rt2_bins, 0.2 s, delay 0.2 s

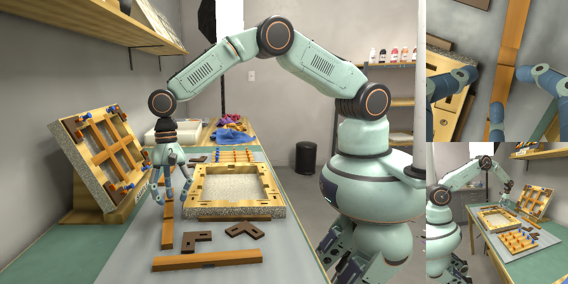R 573 223 81, -4 17 -98, 99 -15 -7, 48, tips 0 -32 147, 28 16 147, -28 16 147. Base. Camera 418 848 398, 5 -97 -26, -100 -5 -4

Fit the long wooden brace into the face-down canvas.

0 136 117 119 117 127 151 169 128 128 128 128 128 128 128 128 128 128 128 128
